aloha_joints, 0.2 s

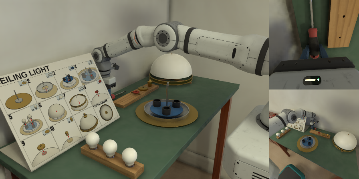R joints -1 78 36 0 66 -95, 813 14 17, 0 0 -100, -99 -11 0, 33. Torso joints 516. Base. Camera -10 744 497, 61 -70 -37, -76 -65 -1
[-0.019, 1.353, 0.634, -0.001, 1.150, -1.665, 0.30, 0.516, 0.000, 0.000, 0.000]

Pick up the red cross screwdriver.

[-0.019, 1.321, 0.658, -0.001, 1.158, -1.666, 0.27, 0.516, 0.000, 0.000, 0.000]
